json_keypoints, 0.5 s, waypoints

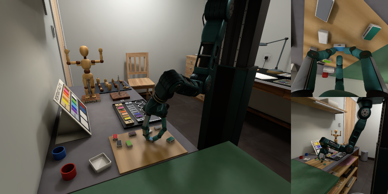R 498 60 834, 32 11 -94, 15 97 17, 19, tips 0 -20 152, 19 11 152, -10 6 149. Base. Camera 795 501 1215, -50 -78 -37, -84 54 -1
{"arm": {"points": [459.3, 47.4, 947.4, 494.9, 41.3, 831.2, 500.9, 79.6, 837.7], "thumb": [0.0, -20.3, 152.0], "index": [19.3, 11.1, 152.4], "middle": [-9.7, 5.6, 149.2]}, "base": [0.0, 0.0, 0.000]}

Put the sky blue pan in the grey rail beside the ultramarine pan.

{"arm": {"points": [451.9, 5.8, 976.1, 488.0, 14.1, 861.4, 487.2, 37.7, 865.3], "thumb": [0.0, -14.6, 149.8], "index": [11.5, 6.7, 149.0], "middle": [-9.1, 5.1, 148.9]}}
